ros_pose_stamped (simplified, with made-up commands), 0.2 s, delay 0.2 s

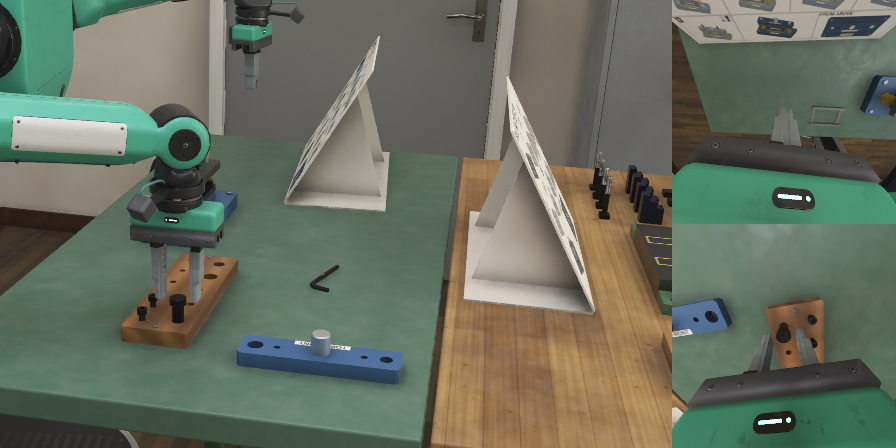R 435 -532 65, 0 1 -100, -99 17 0, 35. L 481 262 182, 0 0 -100, -30 -96 0, 0. Base. Camera 589 -1694 582, 4 94 -34, 100 -2 5
right_pose: {position: {x: 0.4354, y: -0.5317, z: 0.0650}, orientation: {x: -0.644, y: 0.765, z: 0.001, w: 0.004}}
right_gripper: {position: 0.0348}
left_pose: {position: {x: 0.4812, y: 0.2620, z: 0.1819}, orientation: {x: 0.989, y: -0.149, z: 0.001, w: 0.001}}
left_gripper: {position: 0.0000}
base: {forward: 0.0000, left: 0.0000, turn_left: 0.000}

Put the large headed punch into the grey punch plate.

right_pose: {position: {x: 0.4353, y: -0.5320, z: 0.0594}, orientation: {x: -0.644, y: 0.765, z: 0.001, w: 0.005}}
left_pose: {position: {x: 0.4812, y: 0.2622, z: 0.1819}, orientation: {x: 0.989, y: -0.149, z: 0.000, w: 0.001}}
